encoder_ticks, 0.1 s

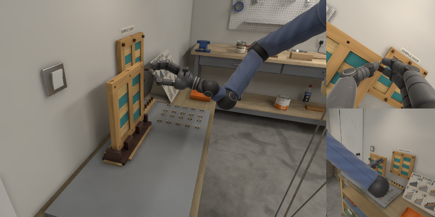R joints 39 51 -88 117 76 -25 85, 787 -256 338, 98 0 20, -10 -86 50, 6, tips 0 -15 177, 15 11 177, -15 14 178. Torso joints 880. Base. Camera 493 643 637, 23 -85 -46, -96 -28 4
2487,2625,1048,3382,2916,1761,3021,6,0,-15,177,15,11,177,-15,14,178,880,0,0,2048

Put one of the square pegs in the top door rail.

2473,2622,1067,3379,2910,1769,3024,0,0,-12,176,15,12,177,-15,10,176,881,0,0,2048
